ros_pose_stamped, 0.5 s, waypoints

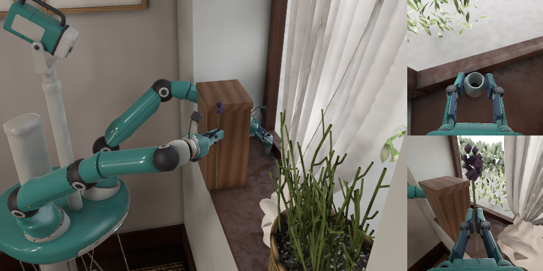R 616 156 363, 10 99 -14, 99 -10 0, 5. L 585 652 76, 70 30 -64, 40 -92 0, 42. Camera 1169 -795 1011, -46 73 -51, 84 54 0
right_pose: {position: {x: 0.6161, y: 0.1555, z: 0.3631}, orientation: {x: -0.560, y: -0.506, z: -0.487, w: 0.440}}
right_gripper: {position: 0.0050}
left_pose: {position: {x: 0.5855, y: 0.6516, z: 0.0764}, orientation: {x: -0.887, y: -0.184, z: -0.415, w: 0.085}}
left_gripper: {position: 0.0424}

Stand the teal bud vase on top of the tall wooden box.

right_pose: {position: {x: 0.6161, y: 0.1553, z: 0.3629}, orientation: {x: -0.560, y: -0.506, z: -0.487, w: 0.440}}
right_gripper: {position: 0.0000}
left_pose: {position: {x: 0.4371, y: 0.6099, z: 0.1826}, orientation: {x: -0.865, y: -0.265, z: -0.407, w: 0.127}}
left_gripper: {position: 0.0327}
